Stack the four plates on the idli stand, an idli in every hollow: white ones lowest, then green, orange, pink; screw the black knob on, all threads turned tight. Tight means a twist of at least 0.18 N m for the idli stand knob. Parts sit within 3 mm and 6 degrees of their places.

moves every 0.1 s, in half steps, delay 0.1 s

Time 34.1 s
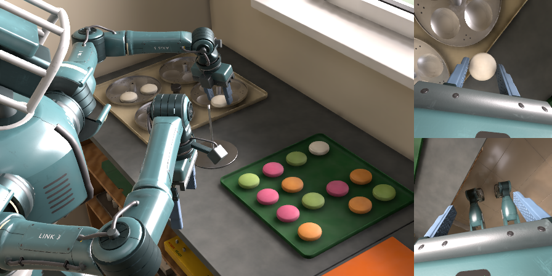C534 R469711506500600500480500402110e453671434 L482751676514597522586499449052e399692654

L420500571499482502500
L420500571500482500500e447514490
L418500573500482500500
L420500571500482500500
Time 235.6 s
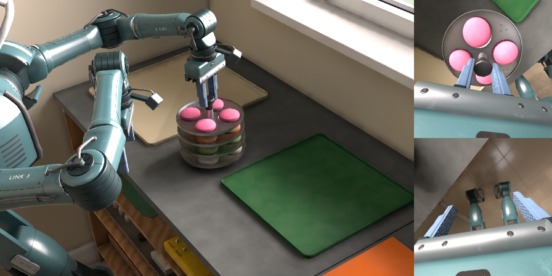C534 R436711553500600499498499400110e433671480 L479725627500600500435500424032e416686666

L500502500499600498500
L500502500499604498500
L500502500499602498500
L500502500499602498500
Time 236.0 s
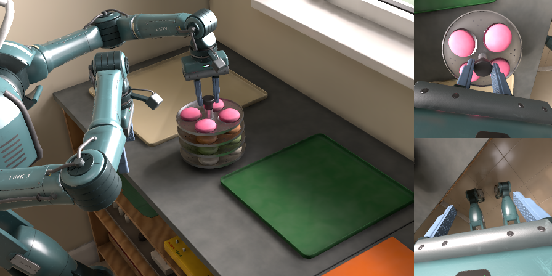C534 R436711553500600500498500400110e433671480 L478725627499600500400499499032e416686666

L502502501499604496500
L502502501499604496500
L502502501499604496500
L502500501497604495500
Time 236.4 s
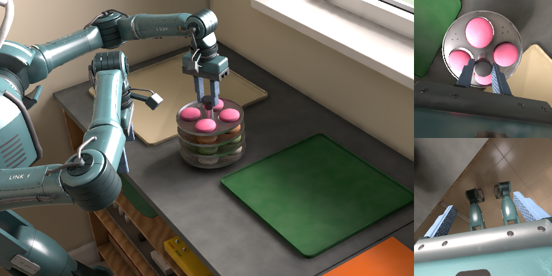C534 R436711553500600500498500400110e433671480 L478725627498600501429499570032e416686666

L502500501497604495500
L502500501497604495500e494494507
L502500501497604497500
L502500501497596497500
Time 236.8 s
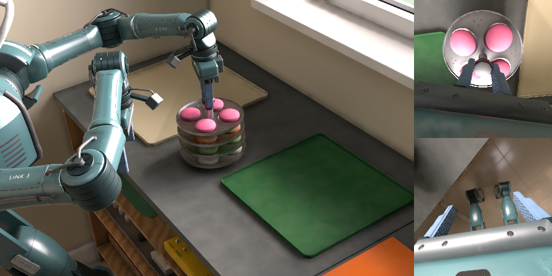C534 R436711553500600500498500400110e433671480 L478725627499600501500499600032e416685666

L502500499497558497500
L502500499496520499500
hold
hold
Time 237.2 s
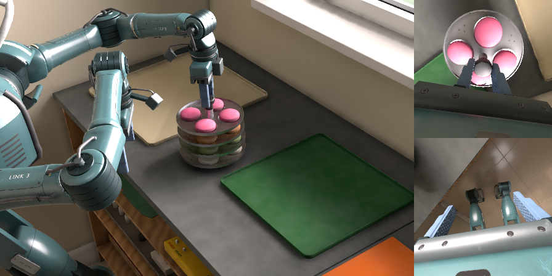C534 R436711553500600500498499400110e433671480 L478725627500600501527499596032e416685666

L500500500500500500500
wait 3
L502500499498498499510
L502502499496492499500
L502502499498456501500
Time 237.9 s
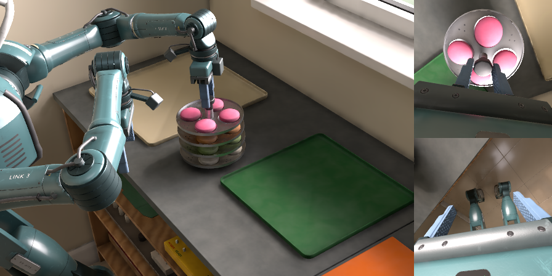C534 R436711553500600500498500400110e433671480 L479725627500600500524500597042e416685667

L500500500499416502500
L500500500499400502500
L500500500499398502500
L500500500499398502500
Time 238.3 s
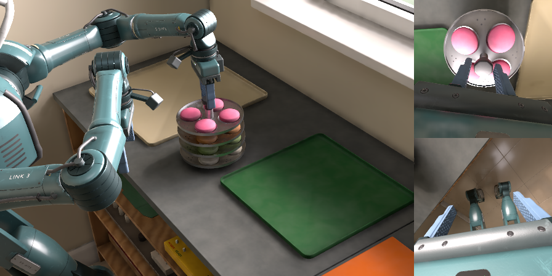C534 R436711553500600499498499400110e433671480 L479725627500600499456501590042e416686667

L500500500501398502500
L500500500501398504500
L500500500499398502500
L500500500499398502500
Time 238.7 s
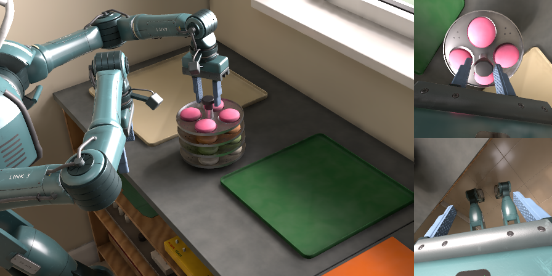C534 R436711553500600500498499400110e433671480 L479725627500600500409500542042e416686666

L499500502499396502500
L500500500501396502500
L500500500501398502500
L500500500499396502500e499494502
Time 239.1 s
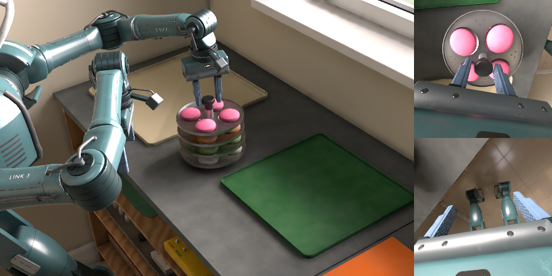C534 R436711553500600499498499400110e433671480 L479725627500600500406500465042e416687666

L500500500499396502500
L500500500499396502500
L500500500499398502500
L500500500501398502500
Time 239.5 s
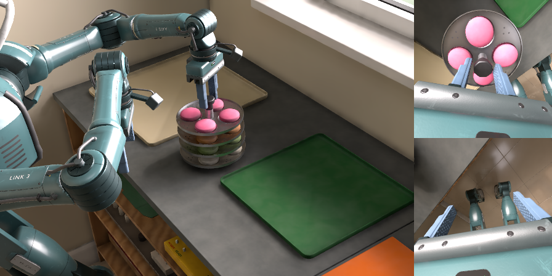C534 R436711553500600500498500400110e433671480 L479725627500600499458499409042e416686666

L500500500501396502500
L500500500499396502500
L500500500499398502500
L500500500499398502500
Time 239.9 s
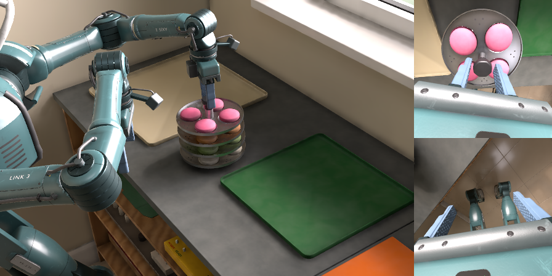C534 R436711554500600499498499400110e433671480 L479725627500600499544499410042e416687666

L500500500499398502500
L500500500501396504500
L500500500501396504500
L500500500499398502500
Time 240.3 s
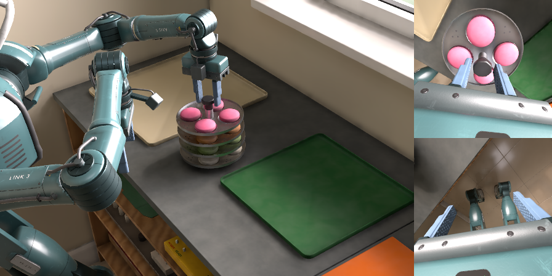C534 R436711553500600500498499400110e433671480 L479725627500600500595500467042e416687666

L500500500499398502500
L500500500499396502500
L500500500501404502500
L500500500501440502500
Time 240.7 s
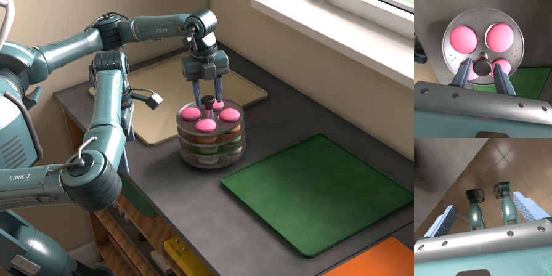C534 R436711553500600500498500400110e433671480 L479725627500600499594500534042e416688666

L500500500500478500500
hold
hold
L498502499500500500460
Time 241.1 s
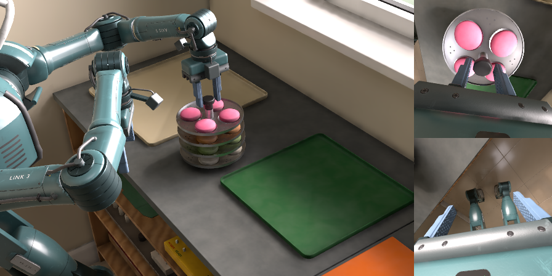C534 R436711554500600499498499400110e433671480 L479725627500600500587500550042e416688666

L498502499500508500460
L498500499500544500464
L500500500500582500500
L500500500501600498500e497490503
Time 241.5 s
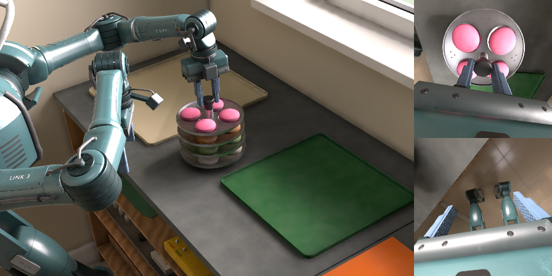C534 R436711553500600499498499400110e433671480 L479725627500600500596500529032e416688666

L500500500499604498500
L500500500499604498500
L500500500499602496500
L500500500499604496500
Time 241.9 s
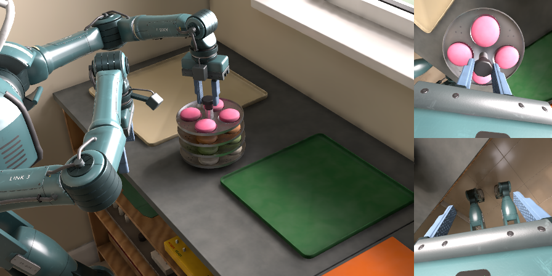C534 R436711553500600500498499400110e433671480 L478725627499600500589501454032e416687666

L500500500497604495500
L500500500497604495500
L500500500497604495500
L500500500497604497500
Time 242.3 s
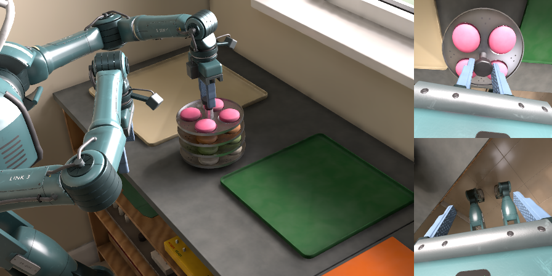C534 R436711553500600500498500400110e433671480 L478725627499600501530501405032e416687666

L500500500497604497500
L500500500497604497500
L500500500497602497500
L500500500496604499500e495494505
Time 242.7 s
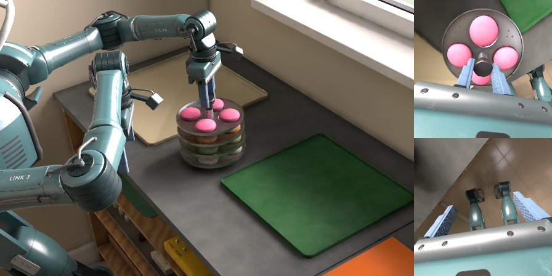C534 R436711553500600500498500400110e433671480 L478725627500600501453501412032e416687666

L500500500498604499500
L498500499498602499500
L500500500498602499500
L500500500501604498500
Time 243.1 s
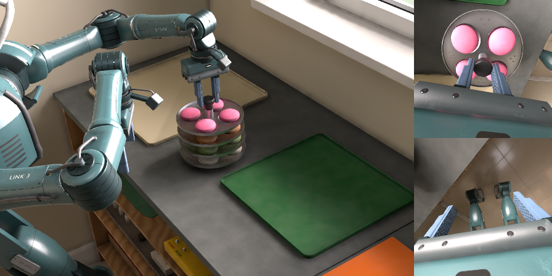C534 R436711553500600500498499400110e433671480 L478725627500600499405500470032e416686667

L500500500501604498500
L500500500499604498500
L500500500499604496500
L500500500499602496500
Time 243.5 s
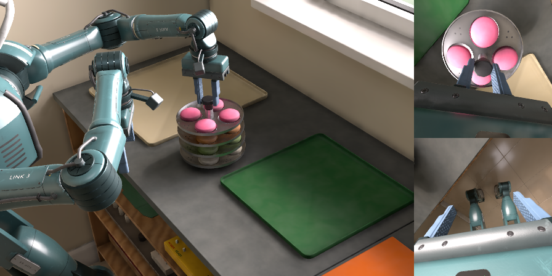C534 R436711553500600500498500400110e433671480 L478725627499600500412499547032e416686666

L500500500497602495500
L500500500497602495500
L500500500497604495500
L500498500497604497500
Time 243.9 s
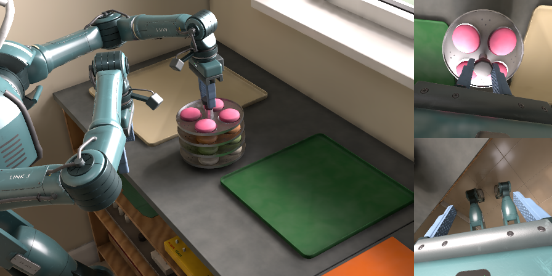C534 R436711553500600500498500400110e433671480 L479726627500600501480499598032e416686666

L498498499497596497500
L498500499496560499500e499494502
L498498499498522499500
hold
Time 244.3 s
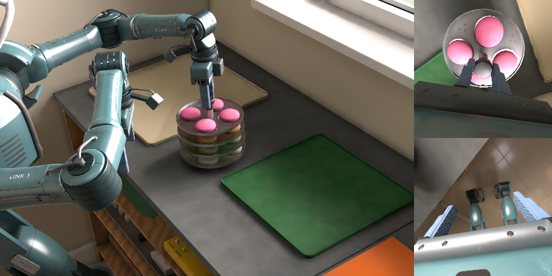C534 R436711553500600500498500400110e433671480 L479726627500600500526500597032e416685667

hold
L500498500498498501510
hold
hold
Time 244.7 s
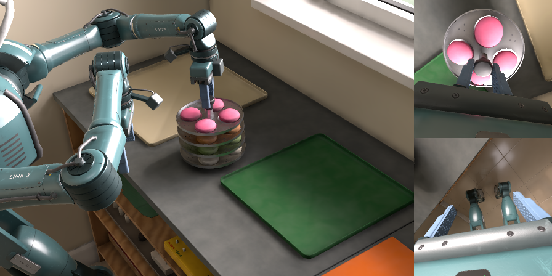C534 R436711553500600499498499400110e433671480 L479725627500600500526500597038e416686667

hold
L500502500500494500500
L498502499500456500500
L498500499499418502500
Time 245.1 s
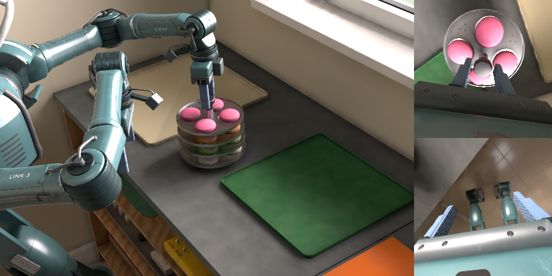C534 R436711553500600499498499400110e433671480 L478725627500600499512500599042e415686667

L500500500499400502500
L500500500501398502500
L500500500501398504500
L500500500499396502500
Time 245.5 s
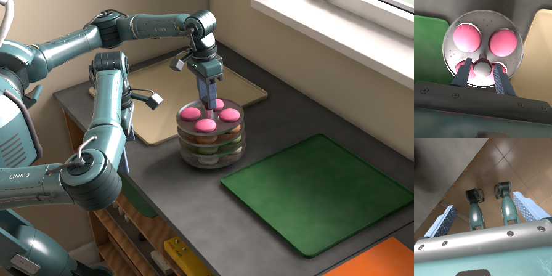C534 R436711553500600500498499400110e433671480 L478725627500600500440500580042e416686667

L500500500499396502500
L500500500499398502500
L500500500499396502500
L500500500501398502500
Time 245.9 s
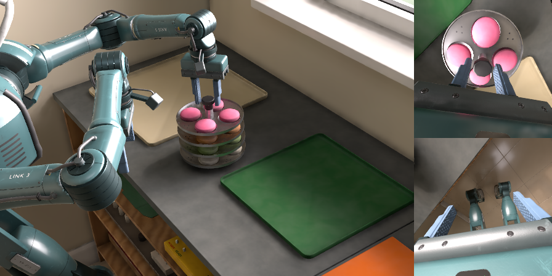C534 R436711553500600499498499400110e433671480 L478725627500600499403500523042e416687667

L500500500501398502500e502496499
L501500498499396502500
L500498500499396502500
L500500500499398502500
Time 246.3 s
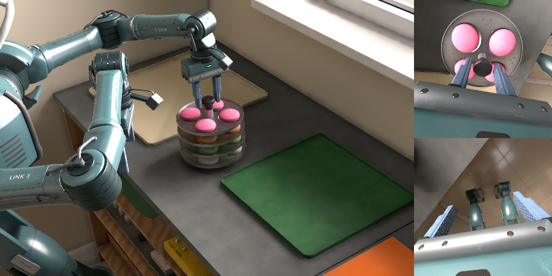C534 R436711553500600499498499400110e433671480 L478725627500600499421500439042e416687667

L500502500501398502500
L500500500501396502500
L500500500499398502500
L500500500499398502500
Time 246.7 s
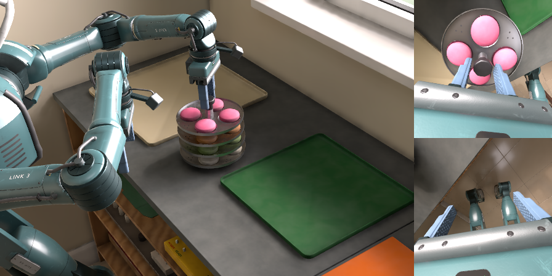C534 R436711553500600500498500400110e433671480 L478725627500600500477500403042e416687666

L500500500499398502500
L500500500499396502500e499492502
L500500500501396502500
L500498500501396502500
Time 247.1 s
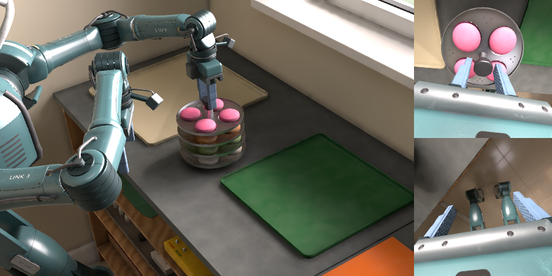C534 R436711553500600499498499400110e433671480 L478725627500600500560500420042e416686667

L500500500499396502500
L500500500499396502500
L500500500499396504500
L500500500499396504500
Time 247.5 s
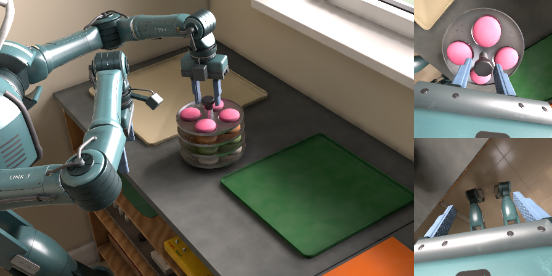C534 R436711553500600500498500400110e433671480 L478725627500600499599500486042e416687667

L500500500501396502500
L500500500501406502500
L500500500499442502500
L500500500500480500500
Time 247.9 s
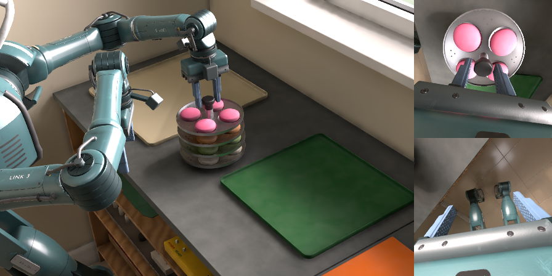C534 R436711553500600500498499400110e433671480 L478725627500600499587500549042e416688666

L500500500500496500500
hold
L500500500500500500460
L500500500500500500460
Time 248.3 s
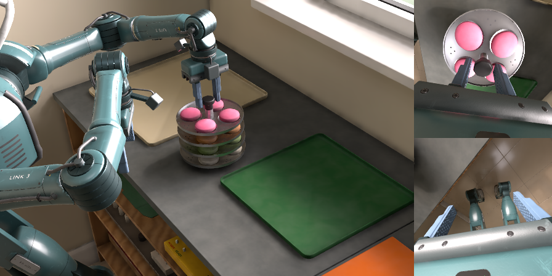C534 R436711553500600499498499400110e433671480 L478725627500600499586500550038e416688666

L500500500500500500462
hold
L500500500500508500500
L500500500500544500500
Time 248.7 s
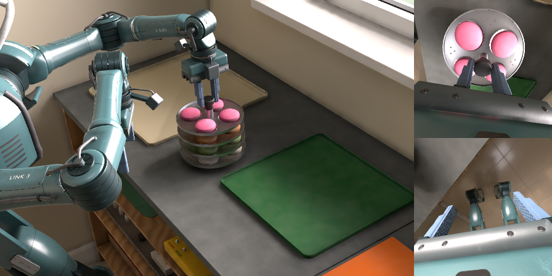C534 R436711553500600499498499400110e433671480 L478725627500600500587500548032e416688666

L500500500501584498500
L500500500499600498500
L500500500499604498500
L500500500499604496500
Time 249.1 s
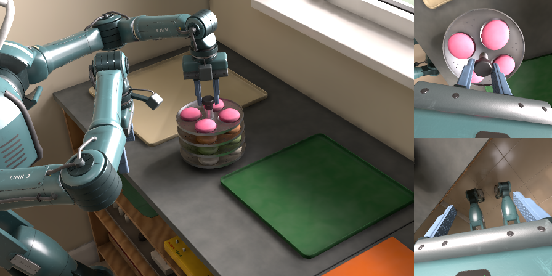C534 R436711553500600500498500400110e433671480 L478725627499600500600501491032e416687666

L500500500499602496500
L500500500497604495500
L500500500497604495500
L500500500497602495500
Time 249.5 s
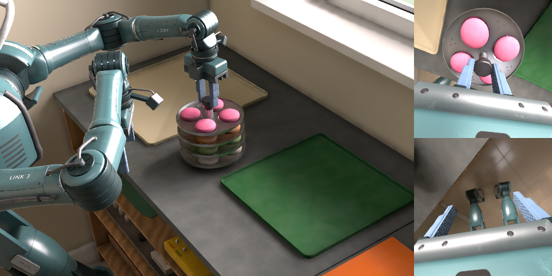C534 R436711553500600500498500400110e433671480 L479725627499600500563501423032e416687666

L500500500497602495500
L500500500497604497500
L500500500497604497500e494492507
L500500500497604497500
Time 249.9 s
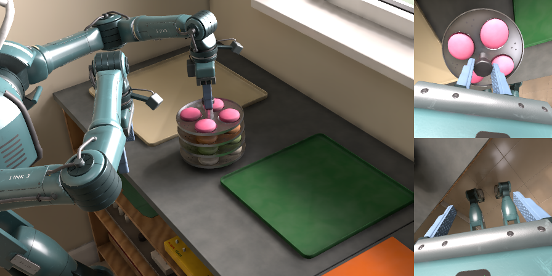C534 R436711553500600500498500400110e433671480 L479725627500600501481501402032e416686666

L500500500496602499500
L500500500496602499500
L500500500498604499500
L500500500498604499500
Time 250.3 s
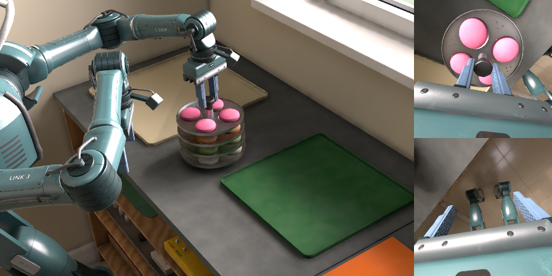C534 R436711553500600500498500400110e433671480 L479726627500600500423500436032e416686667

L500500500498604499500
L500500500499602498500
L500500500499602498500
L500500500499604496500
